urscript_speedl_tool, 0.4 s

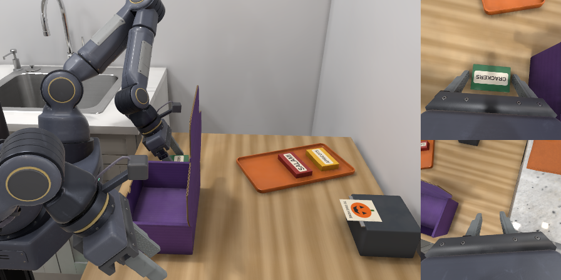R -81 415 391, 52 83 17, 30 0 -95, 40. L -90 577 912, 50 86 1, 3 0 -100, 98. Base. Camera 596, 0 48 88, 100 0 0

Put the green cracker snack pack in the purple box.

speedl(in_tool([0.000, 0.000, 0.000, 0.00, 0.00, 0.00]), a=5) # right
rq_move(162) # right
speedl(in_tool([0.002, 0.000, 0.000, 0.01, 0.00, 0.00]), a=5) # left
rq_move(41) # left
set_base([0.000, 0.000, 0.000])
